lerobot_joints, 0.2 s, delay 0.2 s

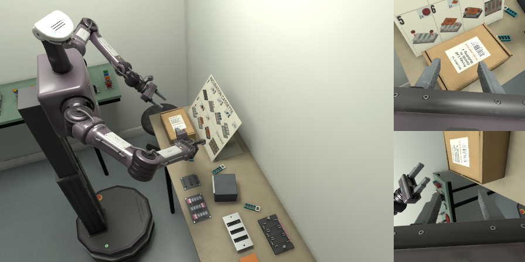R joints 76 54 -113 91 -15 40 -43, 477 -100 1047, -1 88 -47, 1 -47 -88, 60. L joints 76 73 -119 125 1 -24 -105, 465 160 1057, 63 -43 -64, -56 -83 0, 60. Torso joints 919. Base. Camera 227 -1103 2236, 22 63 -75, 94 -33 0
{"right_j1.pos": 76.0, "right_j2.pos": 54.4, "right_j3.pos": -113.1, "right_j4.pos": 90.8, "right_j5.pos": -14.6, "right_j6.pos": 40.2, "right_j7.pos": -42.7, "right_grip.pos": 54, "left_j1.pos": 76.0, "left_j2.pos": 73.5, "left_j3.pos": -118.9, "left_j4.pos": 124.9, "left_j5.pos": 0.6, "left_j6.pos": -23.8, "left_j7.pos": -105.3, "left_grip.pos": 55, "t1.pos": 918.8, "forward.pos": 0.0, "left.pos": 0.0, "turn_left.pos": 0.0}

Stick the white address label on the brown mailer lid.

{"right_j1.pos": 76.0, "right_j2.pos": 54.5, "right_j3.pos": -113.1, "right_j4.pos": 90.9, "right_j5.pos": -14.6, "right_j6.pos": 40.2, "right_j7.pos": -42.7, "right_grip.pos": 54, "left_j1.pos": 76.0, "left_j2.pos": 73.9, "left_j3.pos": -118.9, "left_j4.pos": 125.1, "left_j5.pos": 0.5, "left_j6.pos": -23.6, "left_j7.pos": -105.5, "left_grip.pos": 55, "t1.pos": 918.8, "forward.pos": 0.0, "left.pos": 0.0, "turn_left.pos": 0.0}
